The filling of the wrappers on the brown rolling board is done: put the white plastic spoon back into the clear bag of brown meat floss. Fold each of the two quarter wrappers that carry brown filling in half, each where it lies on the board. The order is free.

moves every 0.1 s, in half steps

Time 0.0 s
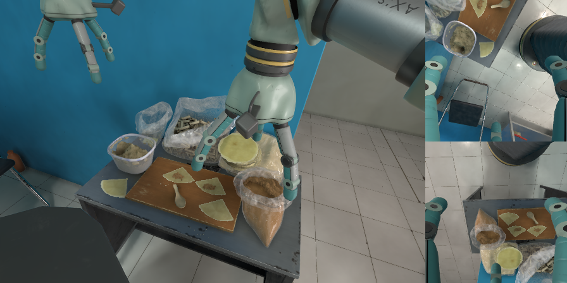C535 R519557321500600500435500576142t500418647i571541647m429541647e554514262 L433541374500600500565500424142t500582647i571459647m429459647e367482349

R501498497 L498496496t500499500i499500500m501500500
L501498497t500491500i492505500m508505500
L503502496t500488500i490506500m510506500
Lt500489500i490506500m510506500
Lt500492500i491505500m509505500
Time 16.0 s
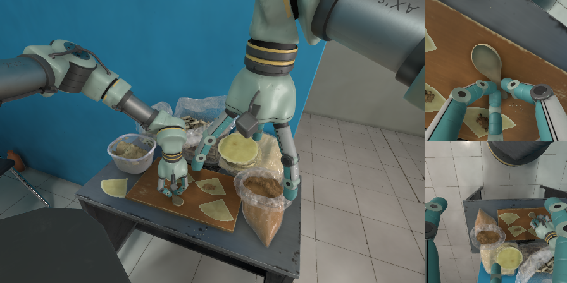C535 R519557321500600500435500576142t500418647i571541647m429541647e553514262 L478646382500600500423500436006t500517647i506496646m493495646e422544377

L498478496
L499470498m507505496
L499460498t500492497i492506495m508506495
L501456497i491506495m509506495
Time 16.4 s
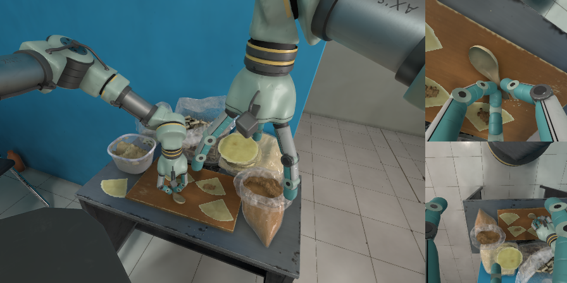C535 R519557321500600500435500576142t500418647i571541647m429541647e553514262 L478641381500600500424500436005t500516647i505496646m493495646e421541377

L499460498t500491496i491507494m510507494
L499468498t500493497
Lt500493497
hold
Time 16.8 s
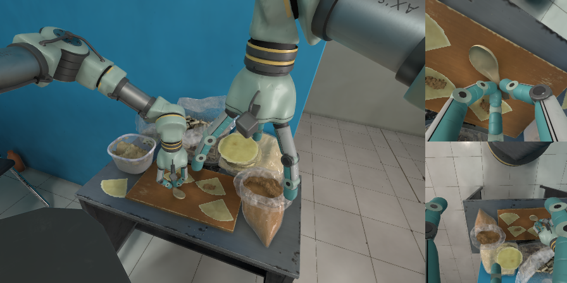C535 R519557321500600500435500576142t500418647i571541647m429541647e553513262 L478636382500600500423500436004t500514646i505496646m493495647e419538378

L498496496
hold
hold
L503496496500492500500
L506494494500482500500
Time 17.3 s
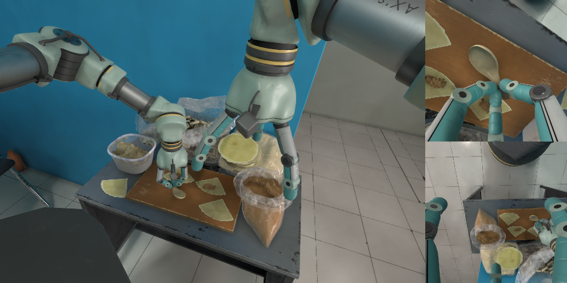C535 R519557321500600500435500576142t500418647i571541647m429541647e553514262 L478636381500600500424500435004t500514646i505496646m493495647e419538378

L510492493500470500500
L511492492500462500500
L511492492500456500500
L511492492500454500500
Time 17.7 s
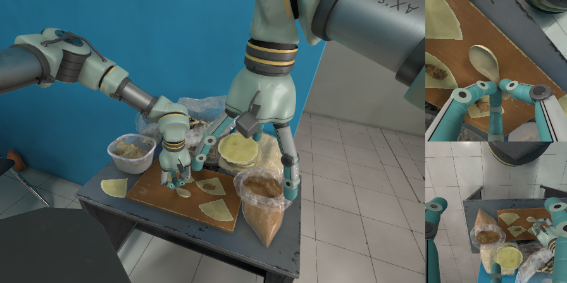C535 R519557321500600500435500576142t500418647i571541647m429541647e553514262 L480635380500600500444500417004t500514646i505496646m493495647e420538378

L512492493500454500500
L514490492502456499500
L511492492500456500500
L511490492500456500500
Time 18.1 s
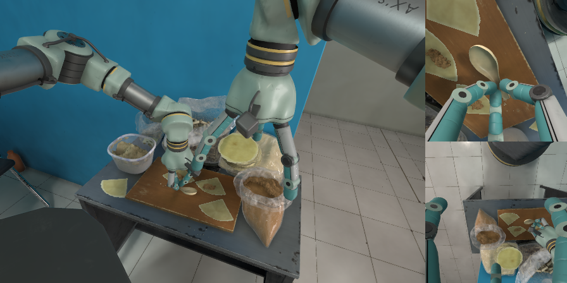C535 R519557321500600500435500576142t500418647i571541647m429541647e553513262 L483634379500600500469500405004t500514646i505496646m493495647e421539378

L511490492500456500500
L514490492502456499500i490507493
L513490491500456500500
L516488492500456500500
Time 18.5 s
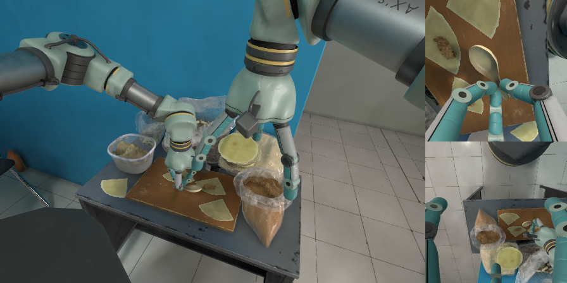C535 R519557321500600500435500576142t500418647i571541647m429541647e553513262 L485633378500600500494500400004t500514646i505496646m493495647e422540377

L516488492500456500500
L516488492500456500500
L516486492500456500500
L514486492500456500500
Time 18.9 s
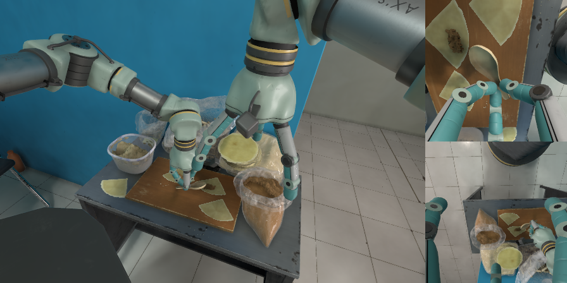C535 R519557321500600500435500576142t500418647i571541647m429541647e553513262 L488631377500600500526500403004t500514646i505496646m493495647e424540377

L516484492502456499500
L518484491502456499500
L519482490500456500500
L520480491500456500500
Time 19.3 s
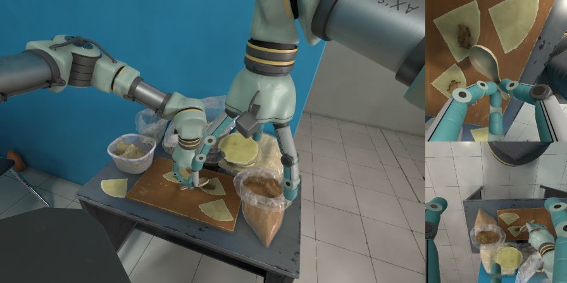C535 R519557321500600500435500576142t500418647i571541647m429541647e553513262 L491629376500600500549500413004t500514646i505496646m493495647e426540377

L523476492500456500500
L525474491500456500500
L529468491500456500500
L531464490500456500500
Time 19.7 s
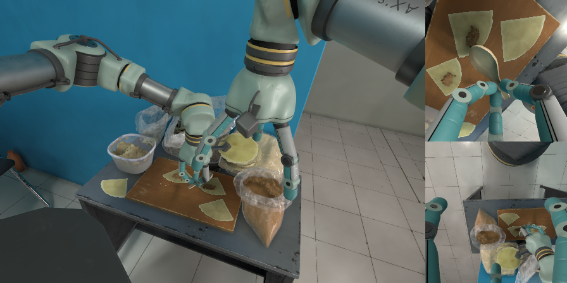C535 R519557321500600500435500576142t500418647i571541647m429541647e553513262 L496624375500600500571500430004t500514646i505496646m493495647e430540376

L532460492500456500500
L534460491500456500500
L534460491500456500500
L534460491500456500500
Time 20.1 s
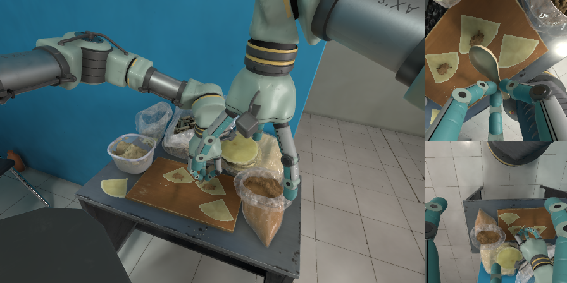C535 R519557321500600500435500576142t500418647i571541647m429541647e553513262 L503617374500600500590500456004t500514646i505496646m493495647e434538376

L534460491502456499500
L534462491500454500500
L538464491500456500500
L540466490498456501500
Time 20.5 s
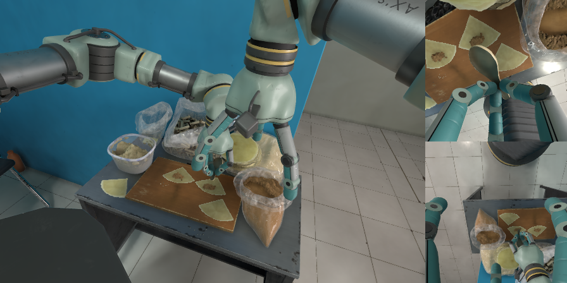C535 R519557321500600500435500576142t500418647i571541647m429541647e553513262 L509611372500600500599500483004t500514646i505496646m493495647e439536375

L542470489498456501500
L544472488497456499500
L547476486496456497500
L551480484496456497500
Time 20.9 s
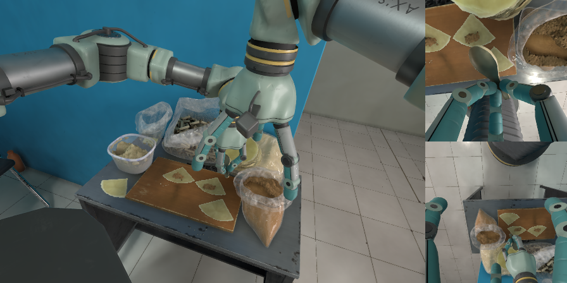C535 R519557321500600500435500576142t500418647i571541647m429541647e553513262 L518606371501600498599499511004t500514646i505496646m493495647e446535372

L555486484494456497500
L557490483494456497500i489507493
L561492483492456498500
L563494482491458496500
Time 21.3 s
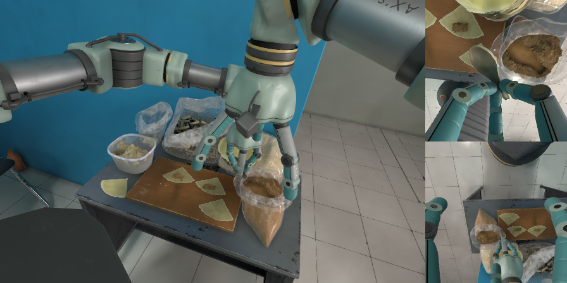C535 R519557321500600500435500576142t500418647i571541647m429541647e553513262 L529605368504600493592499539004t500514646i505496646m493495647e455536368

L565496481491458496500
L563498482493458495500t500495498i494505496m507505496
L563498482493456495500
L561502483493458495500
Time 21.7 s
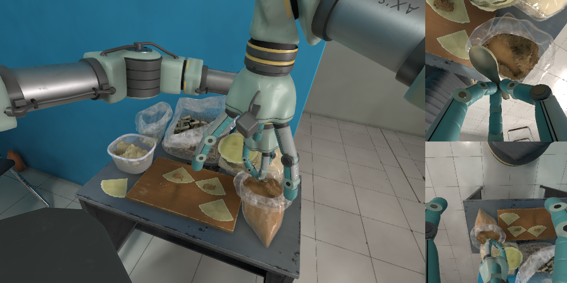C535 R519557321500600500435500576142t500418647i571541647m429541647e553513262 L539605365508599490580500560004t500515646i505496646m493495647e465539363

L553520485494464497500
L541542487495472498500
L523558492496484497500
L510558497
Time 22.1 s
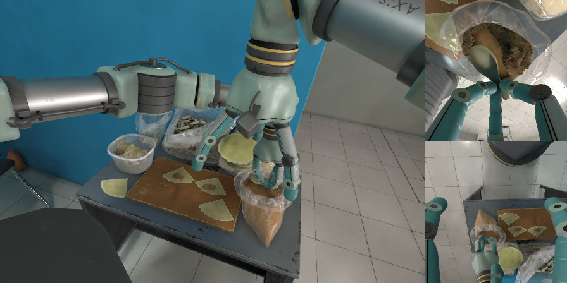C535 R519557321500600500435500576142t500418647i571541647m429541647e553513262 L548613363512598487567501574004t500515646i505496646m493495647e472544356

L500550500500498500500
L497538499
L496530497
L496522497
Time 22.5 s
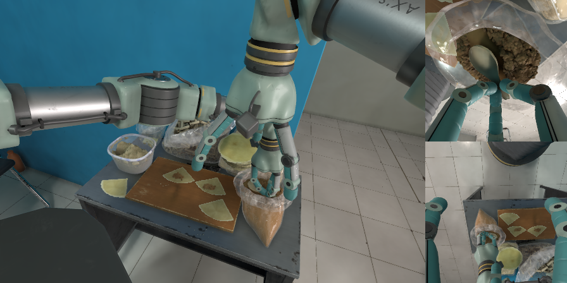C535 R519557321500600500435500576142t500418647i571541647m429541647e553513262 L548621364512599487567502574004t500515646i505496646m493495647e474549354

L498512496
hold
L498498496t500493497i492506495m508506495
Li491507494m509506494
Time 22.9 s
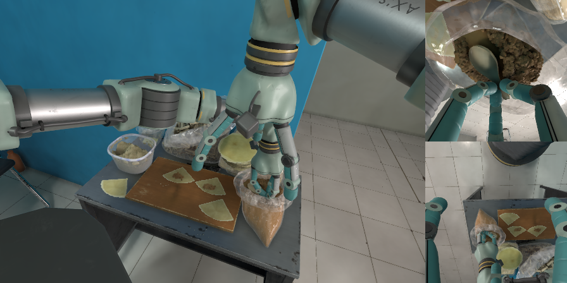C535 R519557321500600500435500576142t500418647i571541647m429541647e553513262 L549622364512599487567502574004t500515646i505496646m493495647e474550353

Lt500492496i490507493m510507493
Lt500491496i490508493m511507493
hold
L496496497
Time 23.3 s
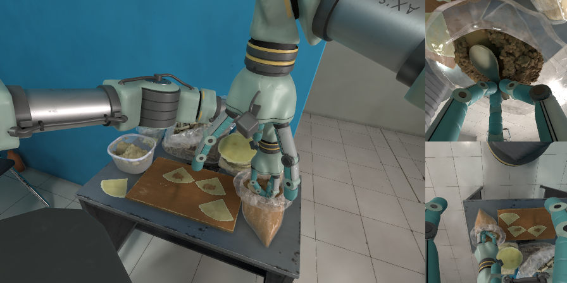C535 R519557321500600500435500576142t500418647i571541647m429541647e553513262 L548622364512599487567502574003t500514646i505496647m493495647e474550353

hold
hold
L496496497
hold
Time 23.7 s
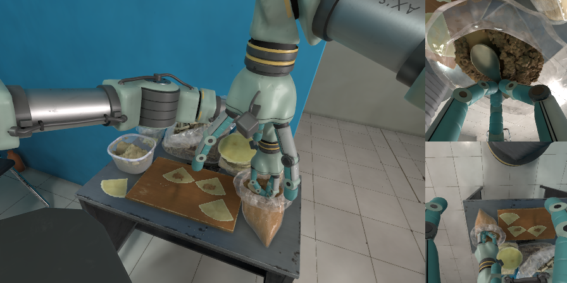C535 R519557321500600500435500576142t500418647i571541647m429541647e553513262 L548622364512599487567502574001t500513646i505497646m493496646e474550353

hold
hold
hold
hold
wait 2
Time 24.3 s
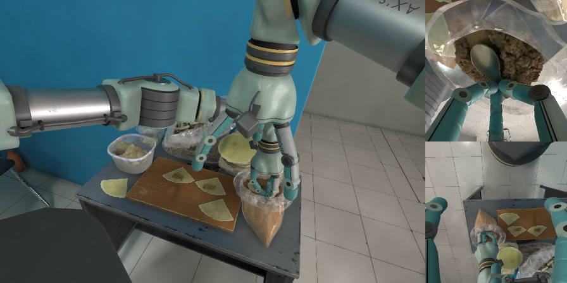C535 R519557321500600500435500576142t500418647i571541647m429541647e553513262 L548622364512599488567502574001t500513646i505497646m493496646e474550353

L498500496t500494497i491505494m509505494
L498502496t500499498i499500497m501501497
Lt500506500i510494500m492495500
Lt500509501i514492501m488492501
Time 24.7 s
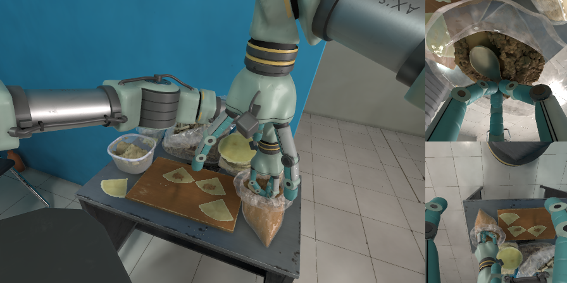C535 R519557321500600500435500576142t500418647i571541647m429541647e553513262 L548623364512599488567502574004t500513645i507497645m492496645e474550353

L496486497m487492502
L496470497m489493501
L497446499507498505500m491494501
L494432501513496511500
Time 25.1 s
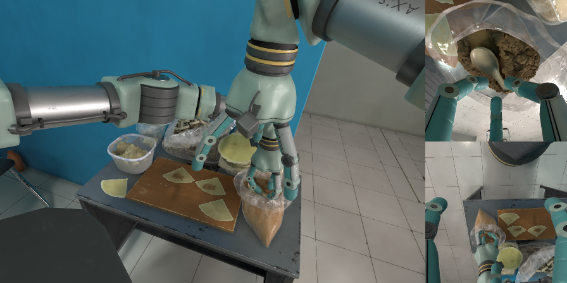C535 R519557321500600500435500576142t500418647i571541647m429541647e553513262 L548619364511599489566501575029t500522647i519489647m479488646e474548354

L481422508518490517500m498498501
L460428515518482520500m503502500
L426450524512472514500
L397478528506466508500m504502500
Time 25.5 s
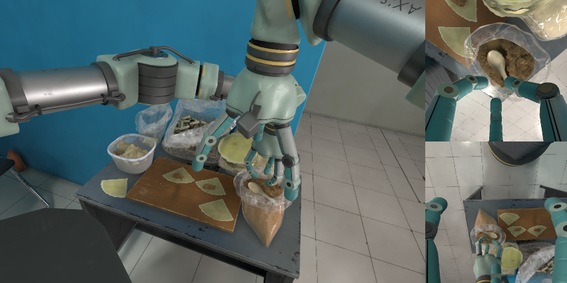C535 R519557321500600500435500576142t500418647i571541647m429541647e553513262 L542606367501600500558500581030t500522647i519489647m479488647e471538358

L379498528501462502500m502501500
L377506529500460500500
L385516535498460501500
L394528539498458501500
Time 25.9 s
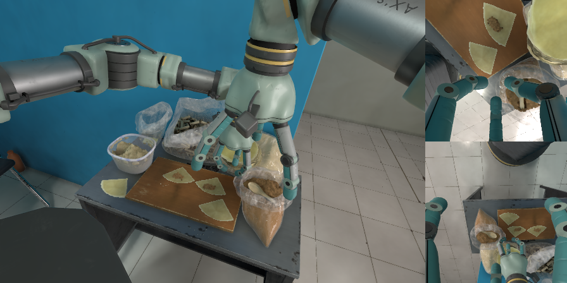C535 R519557321500600500435500576142t500418647i571541647m429541647e553513262 L522607372501600501539499592028t500522647i519489647m481489647e449538371

L411546545498458501500
L424558552500458500500
L434568556501458502500
L439570555501460502500
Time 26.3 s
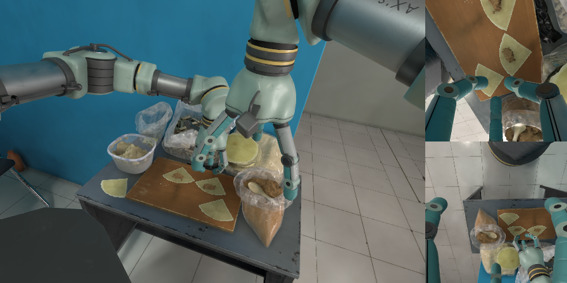C535 R519557321500600500435500576142t500418647i571541647m429541647e553513262 L506616381500600500514500599028t500522647i519489647m481489647e436545375

L450572547499464503500
L461570537499472503500
L477566521497482504500
L489558508497490504500
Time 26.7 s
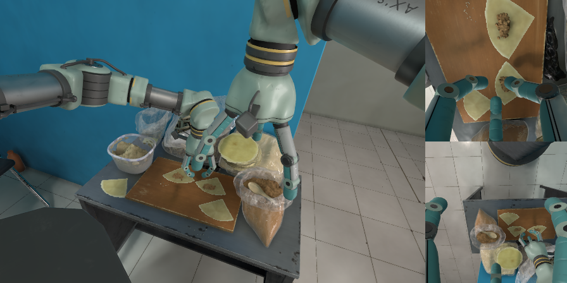C535 R519557321500600500435500576142t500418647i571541647m429541647e553513262 L497631391498600499491501600028t500522647i519489647m481489647e432552374

L498546501497494504500
L499534498497498504500
L501518497
L500506496501500502500
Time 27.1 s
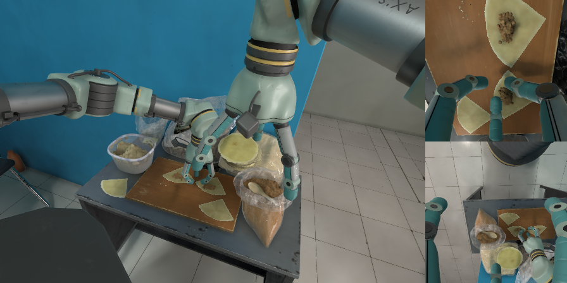C535 R519557321500600500435500576142t500418647i571541647m429541647e553513262 L497639391496600497489503599028t500522647i519489647m481489647e435556372

hold
hold
L499496498
hold
L500502500
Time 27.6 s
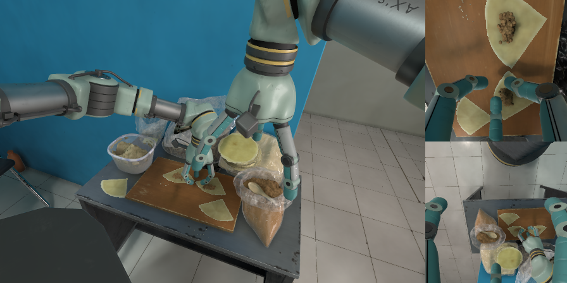C535 R519557321500600500435500576142t500418647i571541647m429541647e553513262 L497639391496600497488502599028t500522647i519489647m481489647e436557372

L499508498500502500500
L499514498
L501516497500502500500
L501518497500502500500
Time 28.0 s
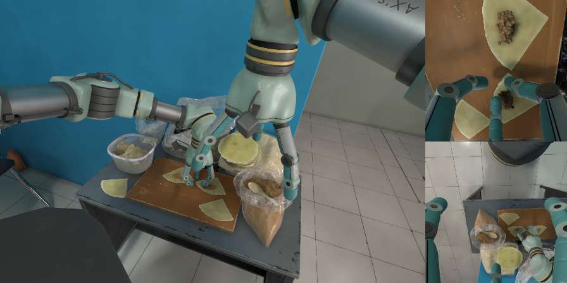C535 R519557321500600500435500576142t500418647i571541647m429541647e553513262 L497642391496600497489503599028t500522647i519489647m481489647e437558371

L501518497500504500500
L501516497
L500514500
L499508498
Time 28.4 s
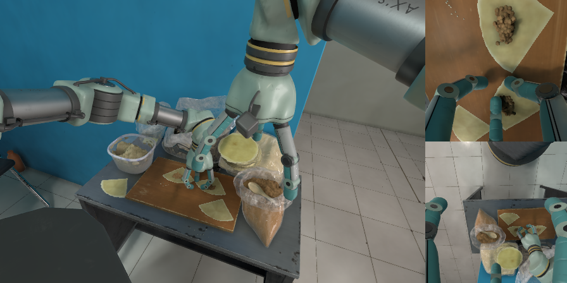C535 R519557321500600500435500576142t500418647i571541647m429541647e553513262 L497646391495600497491503600028t500522647i519489647m481489647e438560370

hold
hold
L498500496500502500500
hold
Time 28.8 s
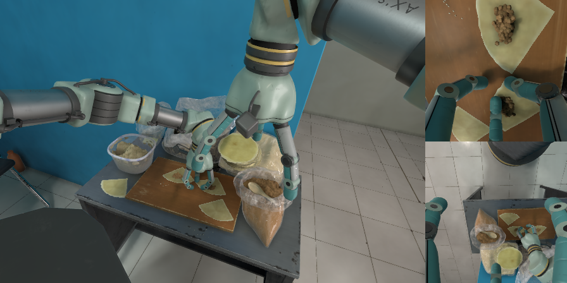C535 R519557321500600500435500576142t500418647i571541647m429541647e553513262 L497646391496600497492503600028t500522646i519489647m481489647e438560370

Lt500497500i497502500m503502500
Lt500495500i495503500m504503500
hold
Lt500495500i495503500m504503500
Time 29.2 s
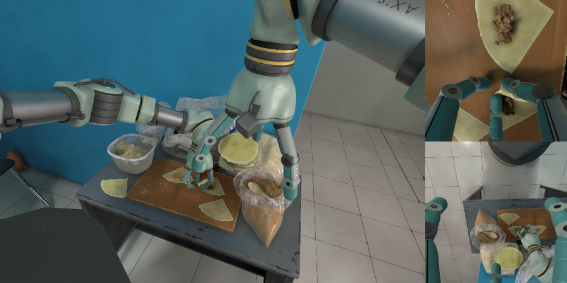C535 R519557321500600500435500576142t500418647i571541647m429541647e553513262 L497646391496600497492503600019t500517646i515492647m485491646e438561370

Lt500495500i495503500m504502500
Li495503500m504502500
Lt500496500i495503500m504502500
Lt500496500i495503499m504502500
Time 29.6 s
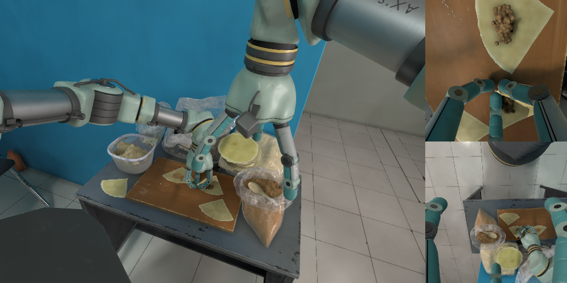C535 R519557321500600500435500576142t500418647i571541647m429541647e553513262 L497646391496600497492503600009t500513646i510494647m489493646e438561370

Lt500496500i495503499m504502500
Lt500496500i495503500m504502500
Lt500496500i496502500m504503500
Lt500495500i495503500m504503500
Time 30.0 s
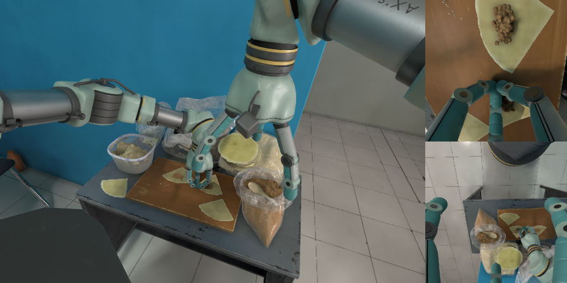C535 R519557321500600500435500576142t500418647i571541647m429541647e553513262 L497646391496600497492503600001t500509647i506497648m492495647e438560370

Lt500495500i494503499m503502500
Lt500494499m501501499
Lt500495497i493503496m507504496
L498502496t500491495i488506493m512508494
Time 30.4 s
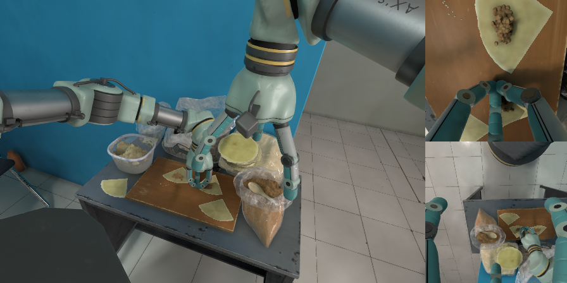C535 R519557321500600500435500576142t500418647i571541647m429541647e553513262 L497646391496600497492503600000t500507648i505497648m492494648e438560370

Lt500489494i486508491m515510492
Lm514509492
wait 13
L498494496504500498500
L499484498504500495500
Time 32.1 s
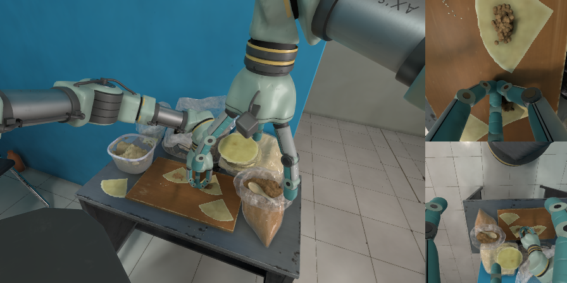C535 R519557321500600500435500576142t500418647i571541647m429541647e553513262 L497646391496600497492503600000t500508648i505498648m493495648e438560370

L504474498505500493500
L510466497
L517466493503500496500
L520470491
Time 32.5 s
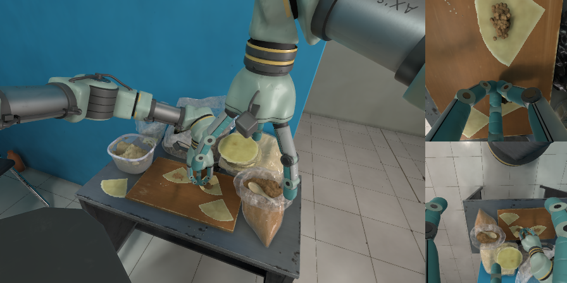C535 R519557321500600500435500576142t500418647i571541647m429541647e553513262 L499641391500600500492500600000t500508648i505498648m492495648e435558371

L526476489
L528484485500498500500
L530490484500496500500
L530496484500492500500
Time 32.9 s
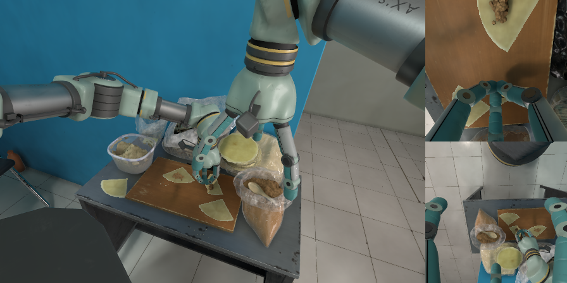C535 R519557321500600500435500576142t500418647i571541647m429541647e553513262 L504638389500600500491500600000t500508648i505498648m492495648e439557371

L527504483502486499500
L525510482503480496500
L518514486504478495500
L510514490504480495500
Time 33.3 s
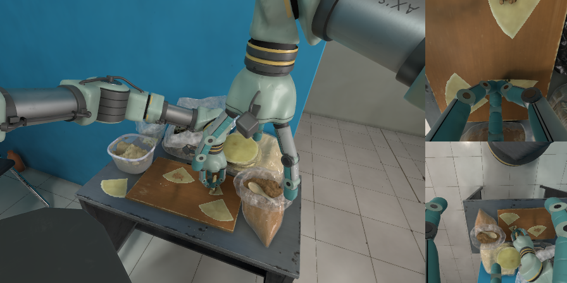C535 R519557321500600500435500576142t500418647i571541647m429541647e553513262 L509640387501600501480499598000t500508648i505498648m492495648e443559369

L503510494503486496500
hold
hold
hold
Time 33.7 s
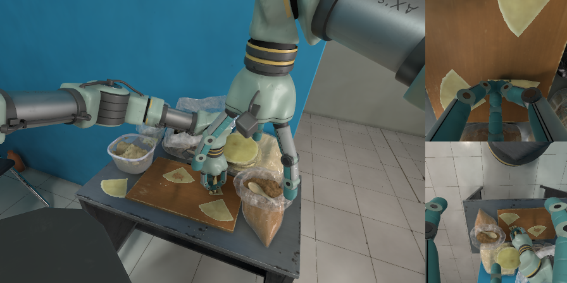C535 R519557321500600500435500576142t500418647i571541647m429541647e553513262 L509642386503600502474499597000t500508648i505498648m493495648e443560368

hold
hold
hold
hold
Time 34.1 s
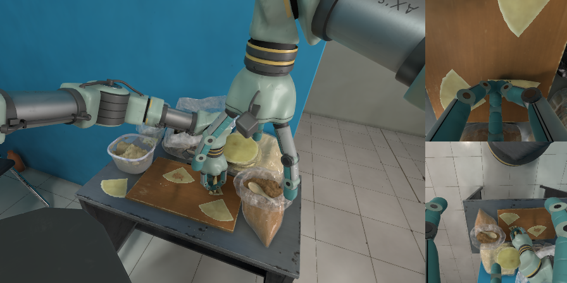C535 R519557321500600500435500576142t500418647i571541647m429541647e553513262 L509642386503600502474499597000t500508648i505498648m493495648e443560368

hold
hold
hold
hold
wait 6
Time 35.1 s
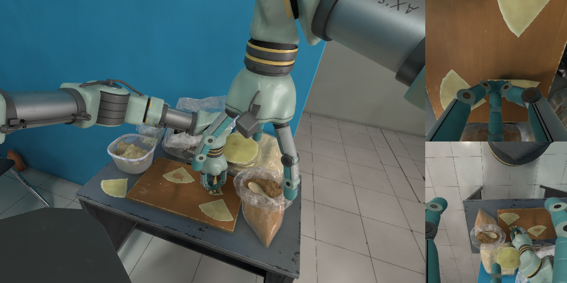C535 R519557321500600500435500576142t500418647i571541647m429541647e553513262 L509642386503600502474499597000t500508648i505498648m493495648e443560368

hold
hold
hold
hold
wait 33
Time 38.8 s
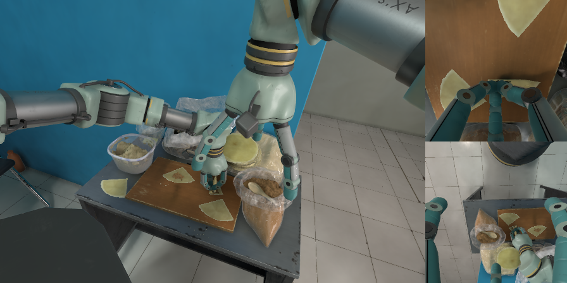C535 R519557321500600500435500576142t500418647i571541647m429541647e553513262 L509642386503600502474499597000t500508648i505498648m493495648e443560368

hold
hold
hold
hold
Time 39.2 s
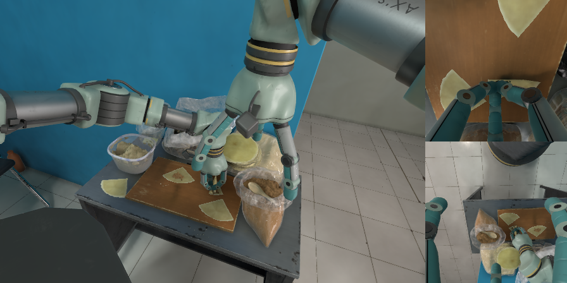C535 R519557321500600500435500576142t500418647i571541647m429541647e553513262 L509642386503600502474499597000t500508648i504497648m493494648e443560368

hold
hold
hold
hold
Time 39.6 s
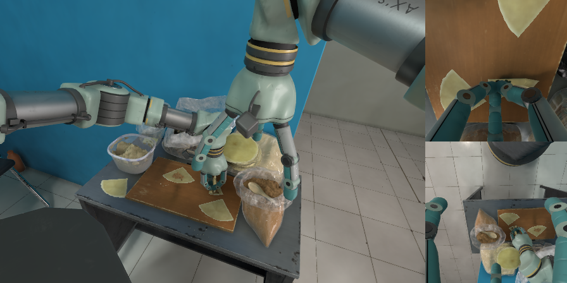C535 R519557321500600500435500576142t500418647i571541647m429541647e553513262 L509642386503600502474499597000t500508648i504497648m493494648e443560368

hold
hold
hold
hold
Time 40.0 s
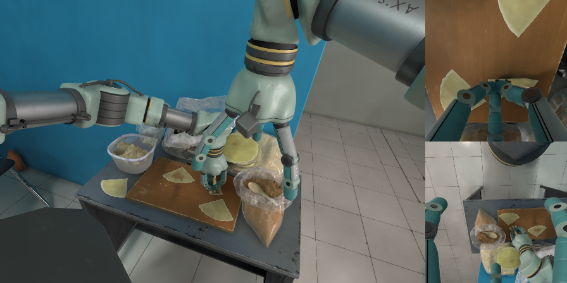C535 R519557321500600500435500576142t500418647i571541647m429541647e553513262 L509642386503600502474499597000t500508648i504497648m493494648e443560368

hold
hold
hold
Li487508491
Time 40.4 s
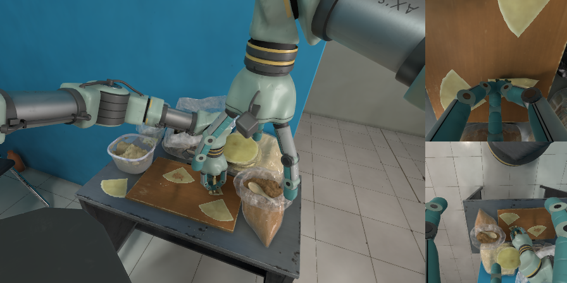C535 R519557321500600500435500576142t500418647i571541647m429541647e553513262 L509642386503600502474499597000t500508648i504497648m493494648e443560368

hold
hold
hold
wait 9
L500496496
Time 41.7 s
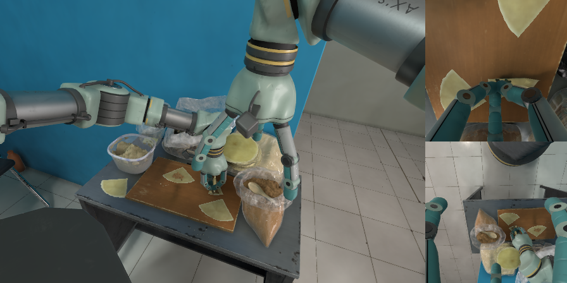C535 R519557321500600500435500576142t500418647i571541647m429541647e553513262 L509642386503600502474499597000t500508648i503497648m493494648e443560368

L502496495t500495496i494504495m507506495
L505496493504500498500t500503498i505498498m498501498
L510496493506500494500t500508499i510495499m493498499
L512498489510500493500t500508499m493497499
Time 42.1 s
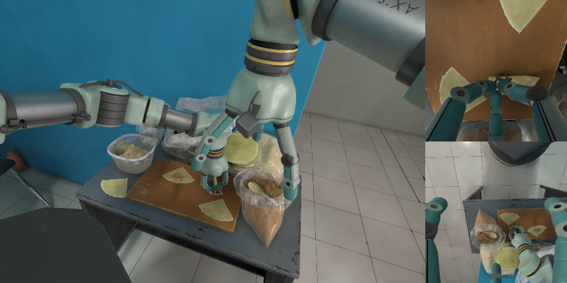C535 R519557321500600500435500576142t500418647i571541647m429541647e553513262 L511642386505600504474497597007t500513646i509495646m490494646e442561368

L516498487510500490500t500505500m495497500
L518500483512500489500
L520498482512500489500
L517496482510500490500i501499500
